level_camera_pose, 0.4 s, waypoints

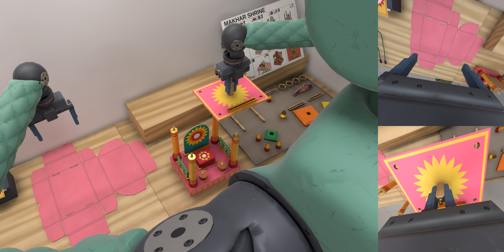R 123 735 844, 0 100 1, 88 0 48, 15. L -454 725 662, 0 100 0, 83 0 56, 110. Base. Camera 1043, -3 74 67, 100 4 0
R531684461500600501588500548015 L387681415500600500583500556110 B500500500

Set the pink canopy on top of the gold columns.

R509684432500600500588500547000 L386681415
